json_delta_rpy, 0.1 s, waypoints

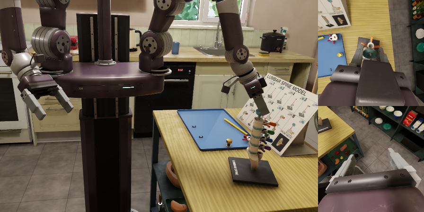R 299 -164 303, 58 53 -62, 74 -65 13, 94. L 293 540 274, 19 50 -84, 94 -35 0, 43. Base. Camera 1101 -48 627, -90 23 -36, 22 97 4

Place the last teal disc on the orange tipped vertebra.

{"right": {"position": {"x": -0.1, "y": 0.2, "z": 0.1}}, "left": {"position": {"x": 0.4, "y": -0.4, "z": -12.8}, "grip": 0.35}, "base": {"forward": 0.2, "left": 0.0, "turn_left": 0.0}}
